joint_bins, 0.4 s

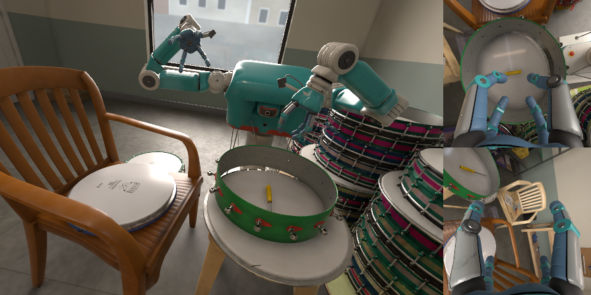R joints 43 84 55 139 97 -96 108, 390 -339 915, 87 28 -41, 44 -81 39, 126, tips 0 -73 123, 72 0 123, 0 72 123, -72 0 123. L joints 111 36 -49 81 -87 98 -75, 560 13 755, 5 -31 -95, -83 -55 14, 48, tips 0 31 123, 30 0 123, 0 -30 123, -30 0 123. Torso joints 73. Camera 1123 -128 959, -88 -7 -46, -14 98 11

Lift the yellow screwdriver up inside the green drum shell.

128 128 128 128 128 128 128 255 128 128 128 128 128 128 128 128 128 128 128 128 139 103 107 84 121 140 139 96 128 128 128 128 128 128 128 128 128 128 128 128 128
